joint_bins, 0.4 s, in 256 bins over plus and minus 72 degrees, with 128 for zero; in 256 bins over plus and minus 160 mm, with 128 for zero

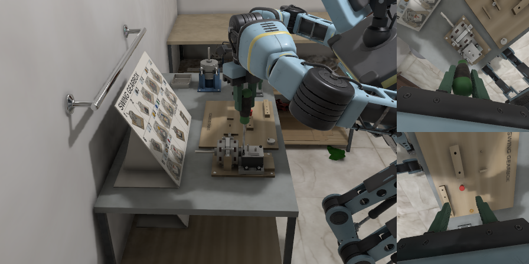R joints 130 59 -84 120 -82 98 -25, 448 -269 127, 1 0 -100, 100 -6 1, 53. L joints 144 23 -87 93 109 -100 12, 502 77 228, 0 1 -100, -87 -50 0, 31. Torso joints 291. Base. Camera 596 1053 721, 3 -86 -51, -100 -1 -3

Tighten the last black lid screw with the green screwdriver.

128 128 128 128 128 128 128 122 123 128 135 128 124 122 42 0 127 128 128 128
